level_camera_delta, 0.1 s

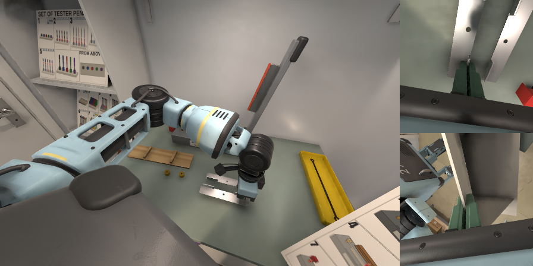R 398 205 -72, -47 87 -16, 82 50 28, 3. L 141 452 225, 1 100 0, 28 0 96, 2. Base. Head 37 39. Camera 486, 0 63 78, 100 0 0

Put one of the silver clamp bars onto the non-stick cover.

R499499500500500500498 L488471532500500500498 B500500500 E500500
